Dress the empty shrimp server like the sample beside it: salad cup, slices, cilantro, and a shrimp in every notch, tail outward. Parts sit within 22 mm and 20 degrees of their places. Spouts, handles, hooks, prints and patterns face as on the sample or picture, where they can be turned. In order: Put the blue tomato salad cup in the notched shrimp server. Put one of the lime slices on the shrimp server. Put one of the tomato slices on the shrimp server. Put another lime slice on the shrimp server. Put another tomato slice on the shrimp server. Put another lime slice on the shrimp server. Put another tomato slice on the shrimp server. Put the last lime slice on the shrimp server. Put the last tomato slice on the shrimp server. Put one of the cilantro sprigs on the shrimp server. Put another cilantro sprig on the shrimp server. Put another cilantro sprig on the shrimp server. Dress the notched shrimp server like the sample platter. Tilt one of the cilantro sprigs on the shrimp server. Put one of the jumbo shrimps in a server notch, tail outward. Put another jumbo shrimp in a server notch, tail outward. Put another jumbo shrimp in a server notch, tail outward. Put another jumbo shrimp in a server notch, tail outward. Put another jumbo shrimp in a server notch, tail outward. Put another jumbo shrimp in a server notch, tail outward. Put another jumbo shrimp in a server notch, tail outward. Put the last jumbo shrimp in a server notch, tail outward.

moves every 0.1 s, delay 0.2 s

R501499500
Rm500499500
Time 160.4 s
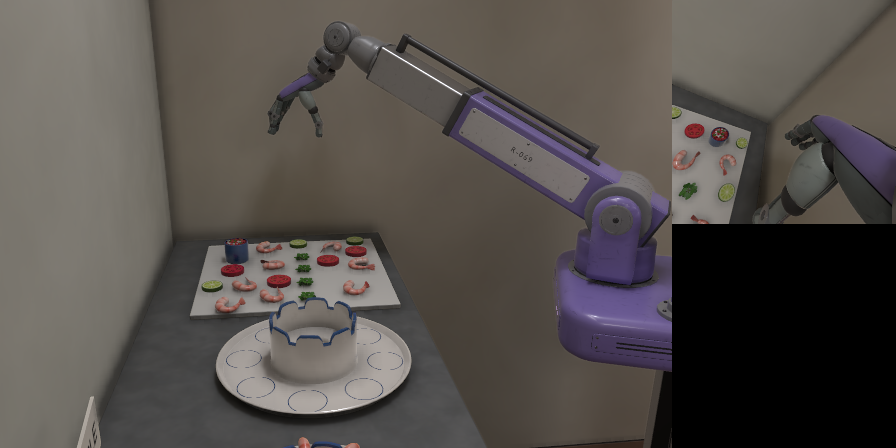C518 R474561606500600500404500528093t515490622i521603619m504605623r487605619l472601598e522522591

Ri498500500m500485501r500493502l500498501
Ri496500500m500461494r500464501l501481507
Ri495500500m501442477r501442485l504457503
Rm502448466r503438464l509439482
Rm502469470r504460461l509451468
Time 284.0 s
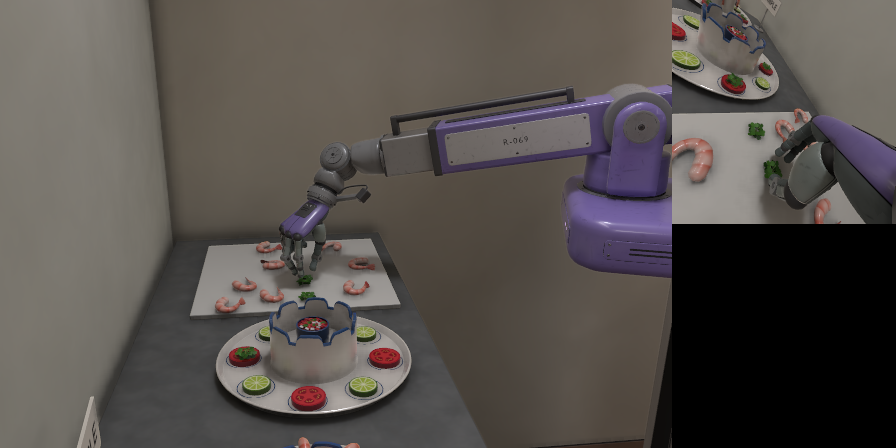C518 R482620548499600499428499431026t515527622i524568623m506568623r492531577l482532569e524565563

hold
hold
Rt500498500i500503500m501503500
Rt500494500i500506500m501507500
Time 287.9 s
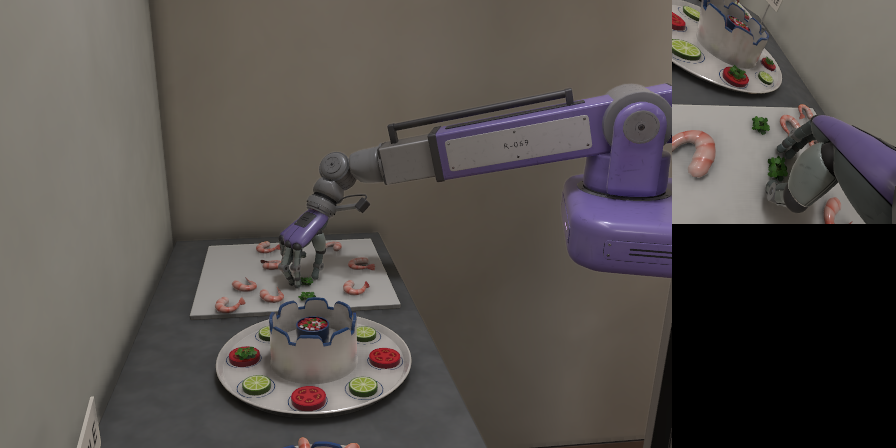C518 R481626548499600499428499431040t515520622i524575623m506575623r491531578l481532570e523571564

Rt500506500i500493500m500495500
hold
Rm500495500
Rt501502499i500498500m501500500
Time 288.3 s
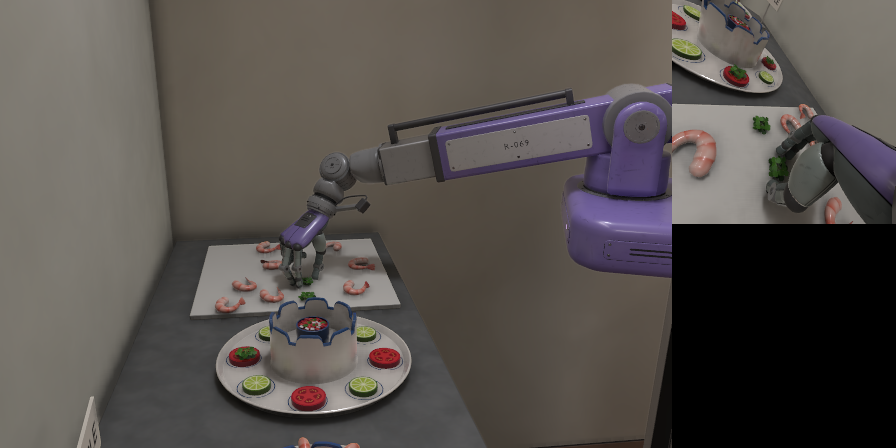C518 R482626548500600499428499431032t515523622i524568623m506571623r491531578l481532570e523571563

Rt501502499m501500500r500500498l501500499
hold
Rt500503500m500499500
Rr500499498
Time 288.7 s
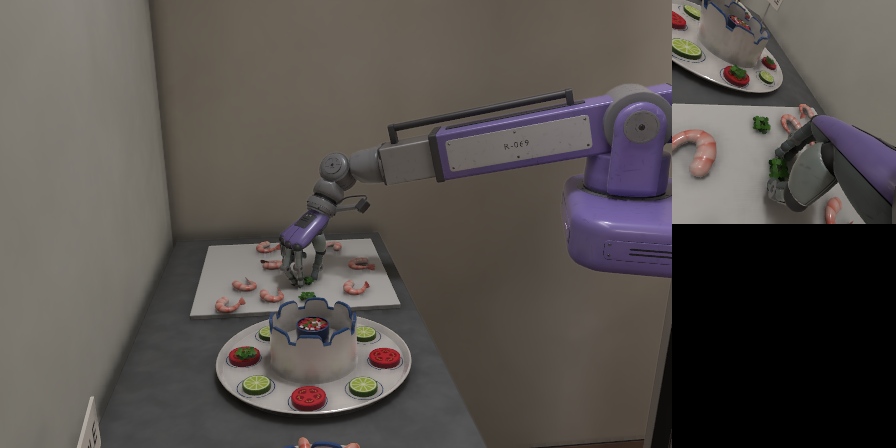C518 R481627548500600499428499431030t515524622i524567623m507570623r491531577l482532569e523571563

hold
hold
Rl501500500
hold
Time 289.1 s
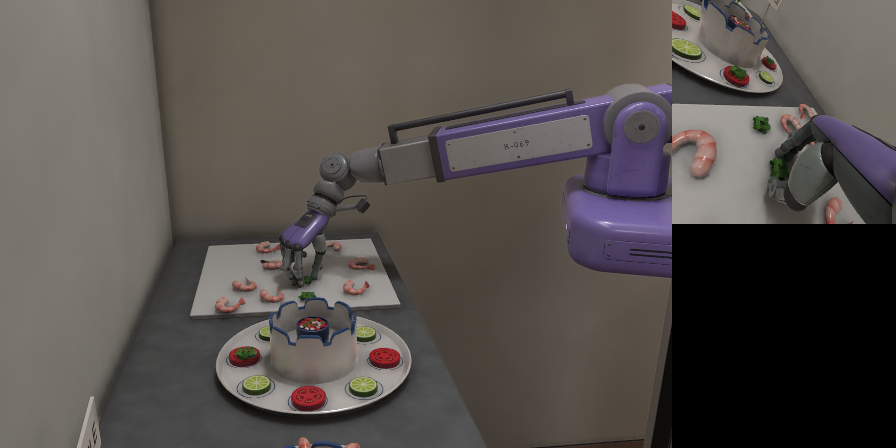C518 R482626548500600499428499431029t515525622i524567623m507570623r491531576l482532569e523571563

hold
R500498500
R500494500
R500488501
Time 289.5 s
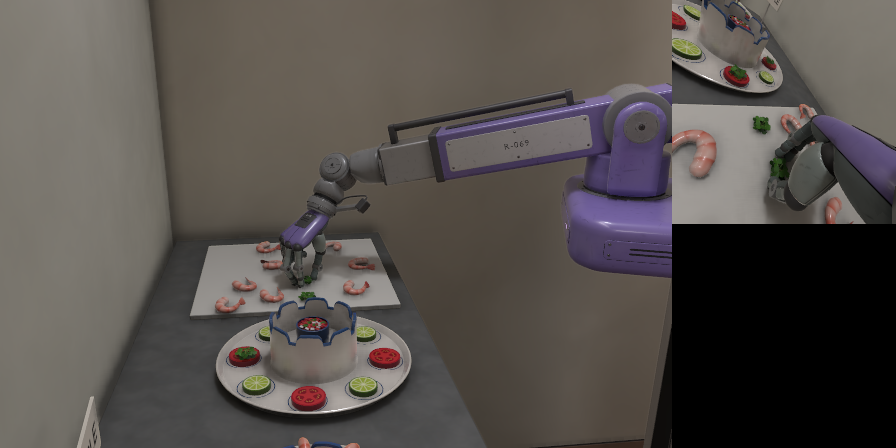C518 R481626548500600499428499431028t515526622i524567623m507570623r491531576l482532568e523571563

R501484501t500501500
R501483501
R501484500m500499500
R501490500
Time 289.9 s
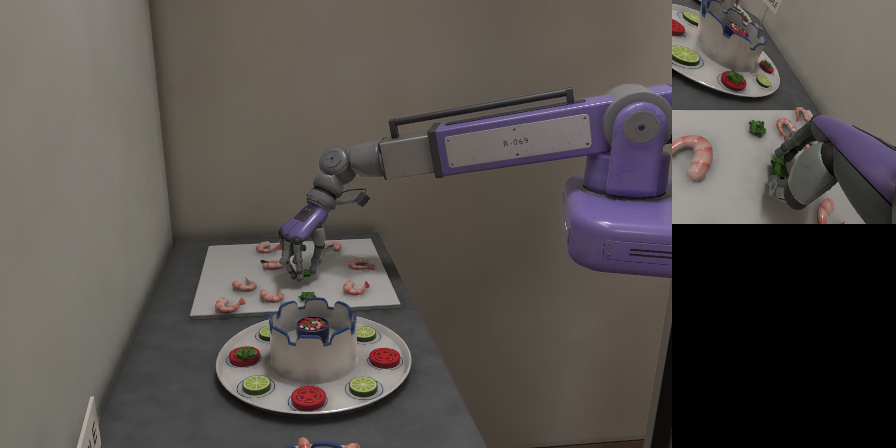C518 R481621548499600499428499431027t515526622i524567623m507570623r491531576l482532568e523566563

Rt500501500
hold
hold
R502491491500498501500
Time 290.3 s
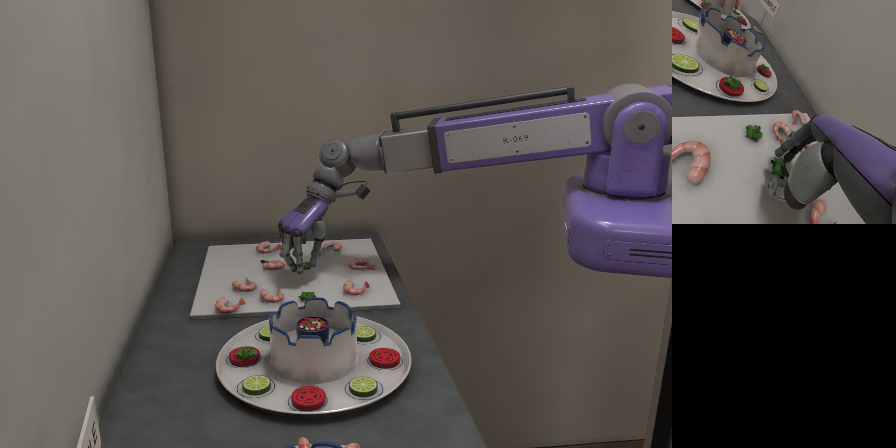C518 R481619548499600499428499431026t515527622i524567623m507569623r491531576l482532568e523565563

R502484479500496501500
R503476463501491502500
R504473451501486503500
R505472443501480504500
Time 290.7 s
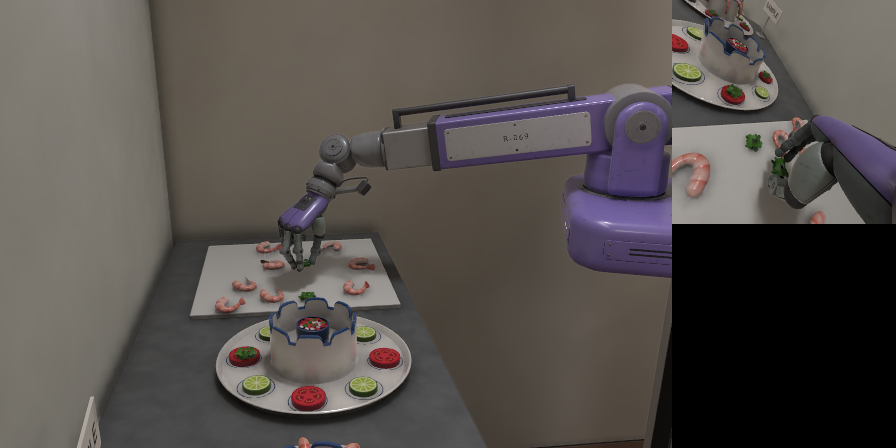C518 R482614540498600500432499427026t515527622i524567623m507569623r491531576l482532568e523560558

R506474439501476505500
R506479435502473505500
R506484434502470505500l500500501
R505490433502467503500
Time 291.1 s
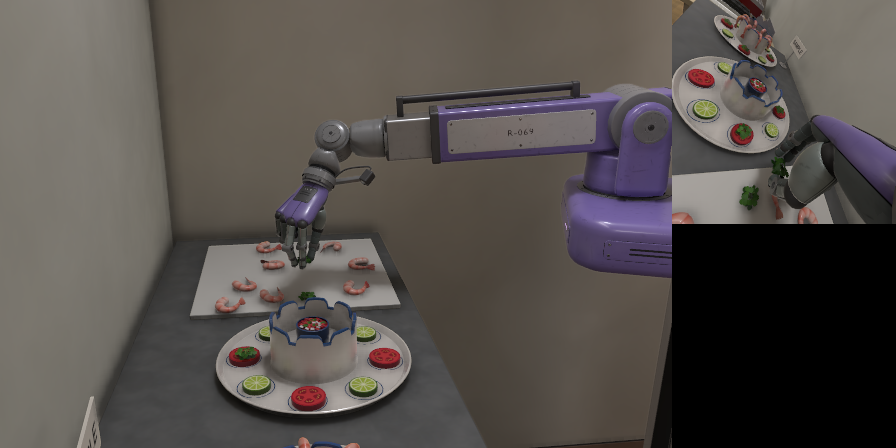C518 R483604517492600501457498410026t515527622i524567623m507569623r491531576l482532568e522552541

R505494432502465502500
R505497433502464501500
R505498434502463500500
R504499436502463499500
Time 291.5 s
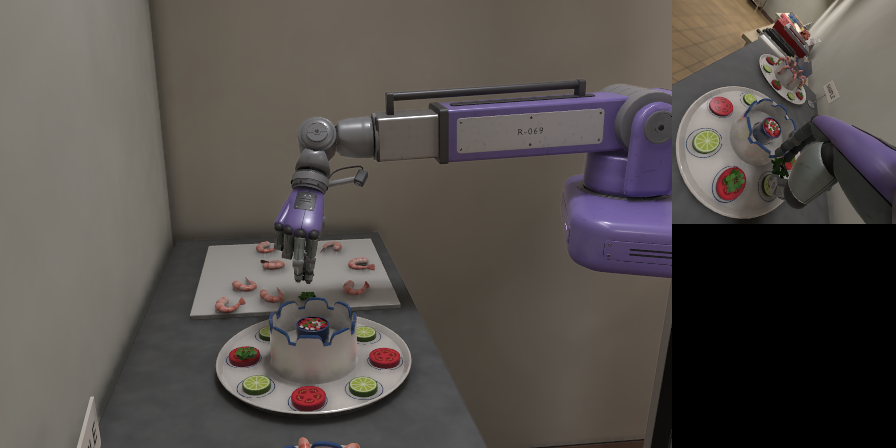C518 R486601487488599500507501400026t515527622i524567623m507569623r491531576l482532569e513550520

R504500437502463498500
R503502437502463496500
R503505438502464495500
R503514442502467495500i500501500r500501502l501501502
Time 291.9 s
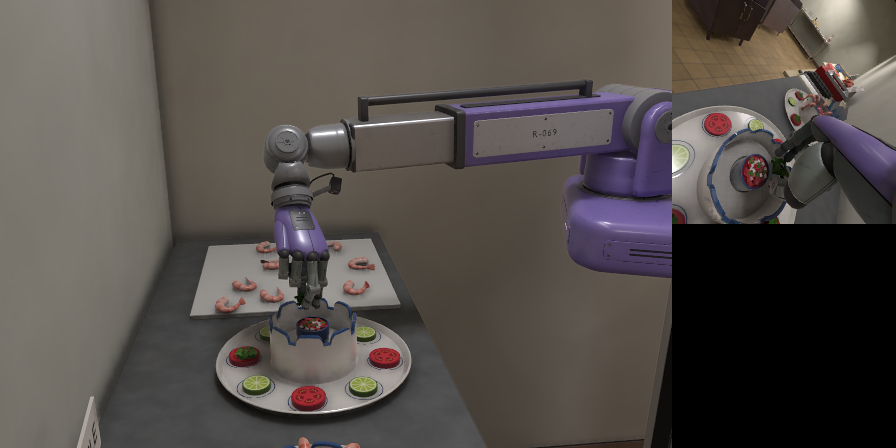C518 R487602462491600499554504416026t515527622i524567623m507569623r491531576l482532569e499549495

R503525449501470496500
R502536468501475496500
R501541487501480497500l500500501
R500537498501486497500
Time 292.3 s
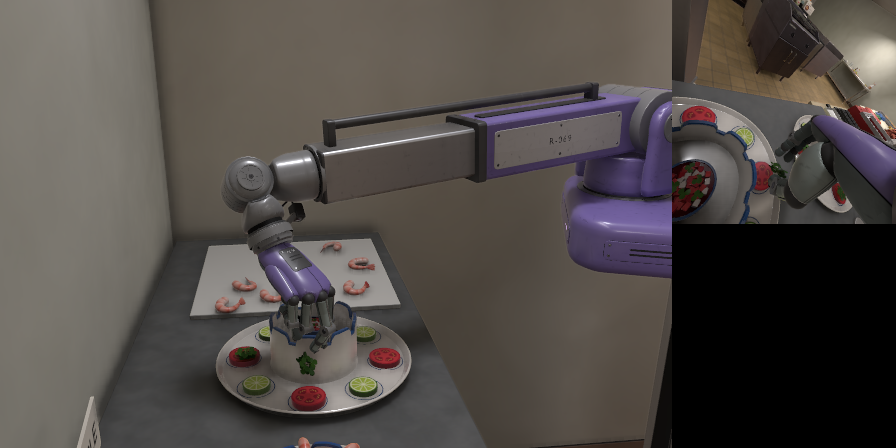C518 R488611445497600499580502440026t515527622i524568623m507569623r491532578l482532570e488557470

R500529501501490498500
R500518501
R501510501
hold
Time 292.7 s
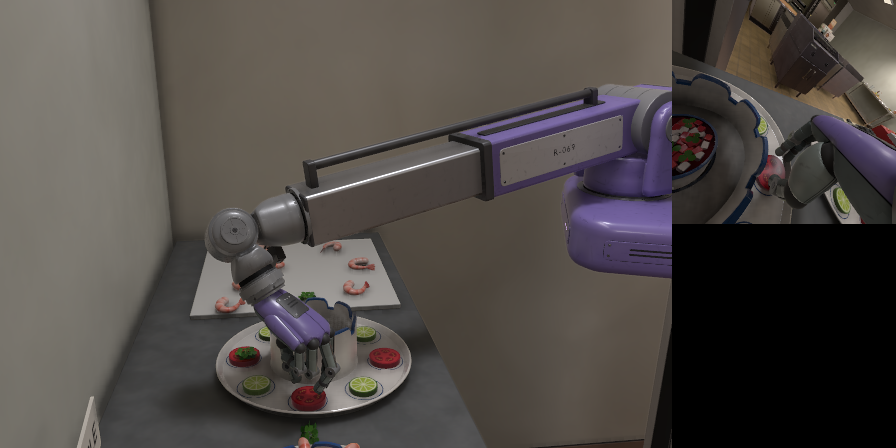C518 R488623445500600500588500453026t515527622i524568623m507569623r491532579l482532571e485569465

hold
hold
hold
hold
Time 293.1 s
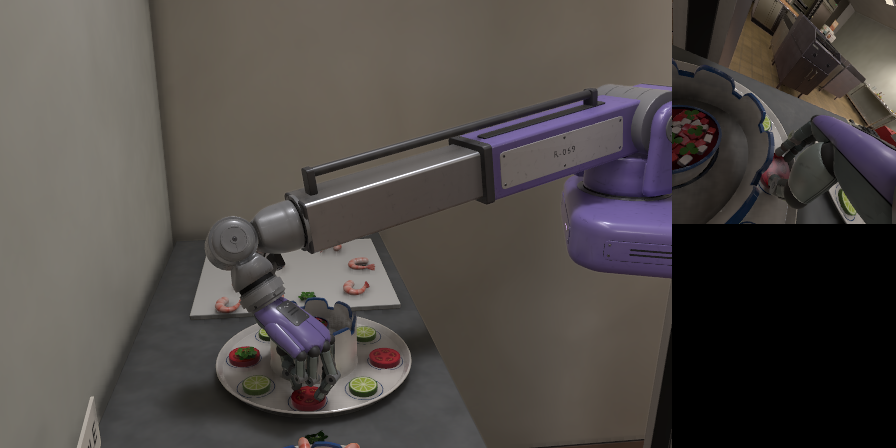C518 R488624445500600500588500453026t515527622i524568623m507569623r491532579l482532571e485570465

hold
hold
hold
hold
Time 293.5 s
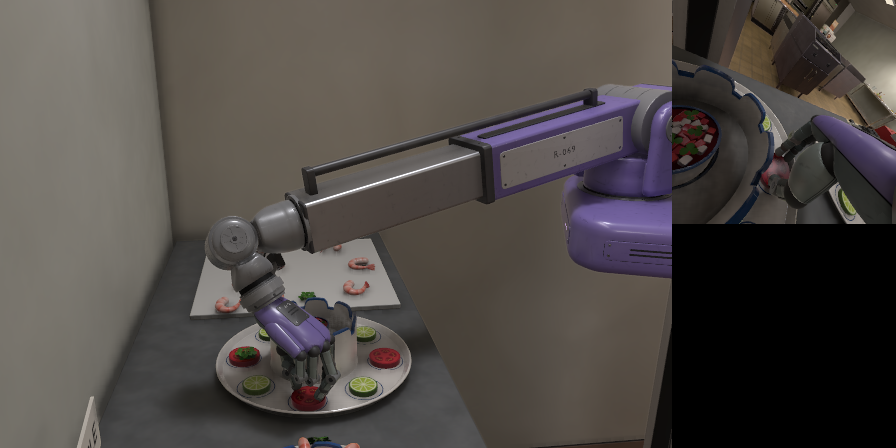C518 R488624445500600500588500453026t515527622i524568623m507569623r491532579l482532571e485570465

hold
hold
hold
hold
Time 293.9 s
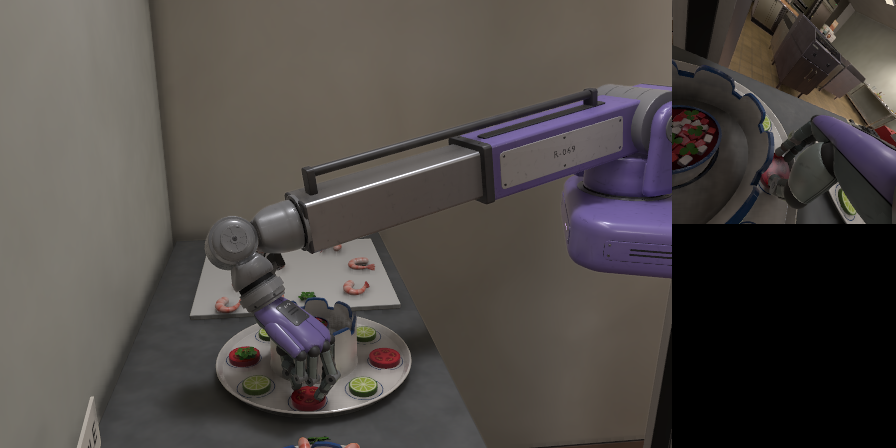C518 R488624445500600500588500453026t515527622i524568623m507569623r491532579l482532571e485570465

hold
hold
hold
hold
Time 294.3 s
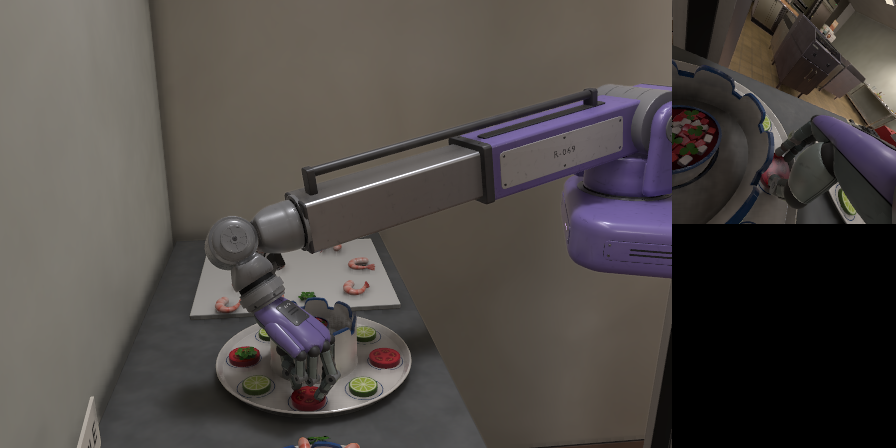C518 R488624445500600500588500453026t515527622i524568623m507569623r491532579l482532571e485570465

hold
R501489501500503503500t500498500i500502500m500501500
R502477500501506507500t500494500i500505500m500505500
R503465500505515512500t500493500i500507500m500506500
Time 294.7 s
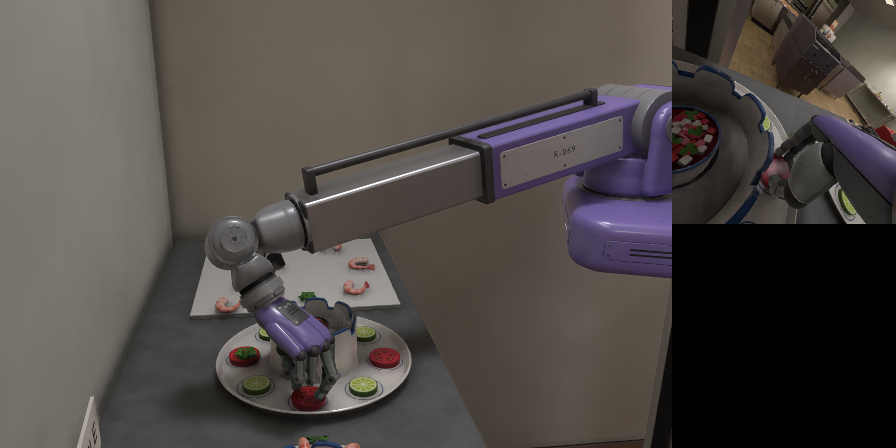C518 R488623445499600500588501452027t515527622i524568623m507569623r491532579l482532571e485568465

R504460500508523515500
R503460505510530515500
R502465512509533514500
R500474521508535512500
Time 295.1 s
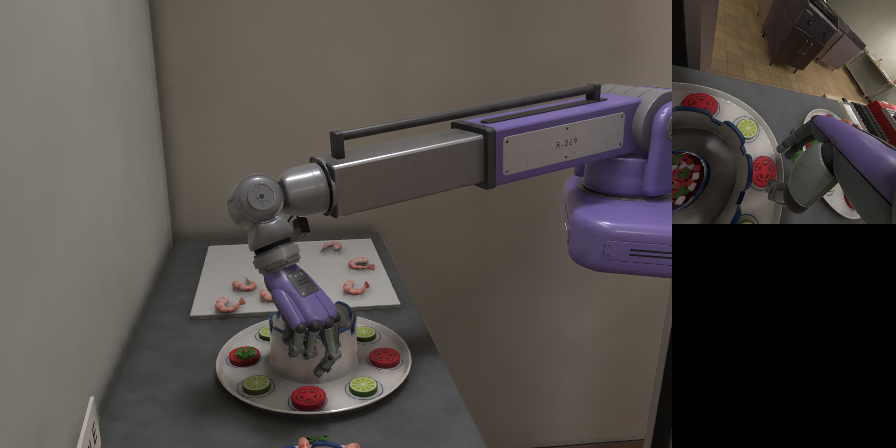C518 R488607446482597515565524428039t515520622i524575623m507575623r491532579l482532571e498552467

R500483527507536510500
R499489530505537509500
R499494531504537508500
R498496531503537507500
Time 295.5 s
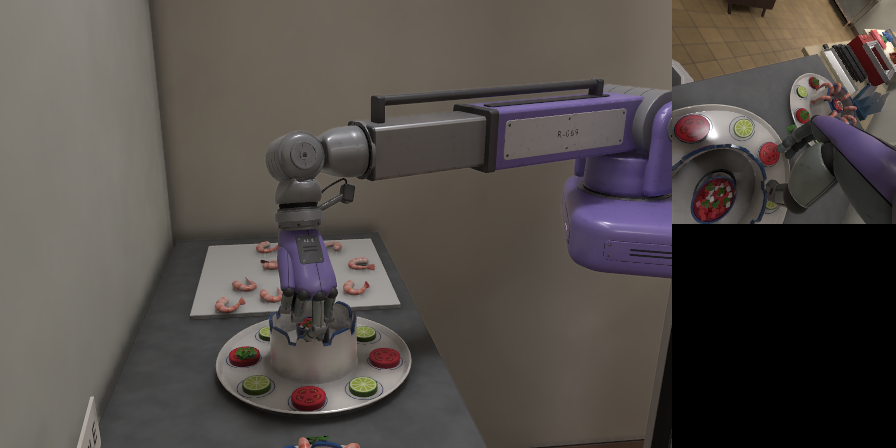C518 R488601455480593532525536410040t515520622i524575623m507575623r491532579l482532571e510544475

R498498531502537507500
R498498531500537507500
R498499531499538508500
R498499532498538508500
